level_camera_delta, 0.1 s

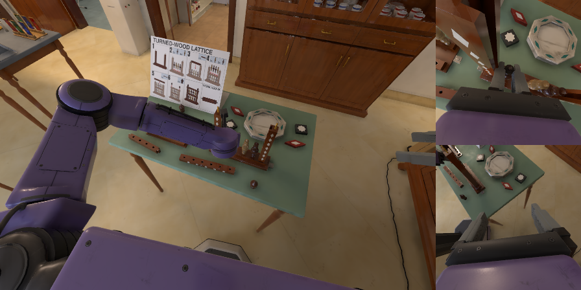R 532 410 274, -44 71 55, 79 0 62, 94. L 40 577 439, 11 73 68, 99 0 -16, 19. Base. Camera 696, 0 83 56, 100 0 0

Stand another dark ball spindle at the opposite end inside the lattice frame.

R500500500 L500510500500500500481 B500500500
